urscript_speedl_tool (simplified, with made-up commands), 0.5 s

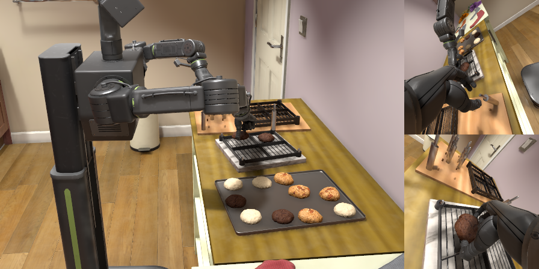R 133 636 1462, 0 100 -1, 40 1 92, 35, tips 13 7 95, 13 71 94, 5 37 55, -8 34 50, -18 34 45. L -2 553 1636, -1 100 0, -49 -1 87, 26, tips 12 -20 105, 19 -59 105, 5 -59 105, -9 -34 55, -18 -33 50. Camera 1551, 0 39 92, 100 1 0

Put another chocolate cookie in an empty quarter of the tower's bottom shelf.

right: speedl(in_tool([0.004, 0.005, 0.004, 0.00, 0.00, -0.01]), a=5)
right: rq_move(193)
right: set_thumb([0.000, 0.000, 0.000])
right: set_index([0.000, 0.000, 0.000])
right: set_middle([0.000, 0.000, 0.000])
right: set_ring([0.000, 0.000, 0.000])
right: set_little([0.000, 0.000, 0.000])
left: speedl(in_tool([0.000, -0.001, -0.001, 0.00, 0.00, 0.00]), a=5)
left: rq_move(173)
left: set_thumb([0.000, 0.000, 0.000])
left: set_index([0.000, 0.000, 0.000])
left: set_middle([0.000, 0.000, 0.000])
left: set_ring([0.000, 0.000, 0.000])
left: set_little([0.000, 0.000, 0.000])
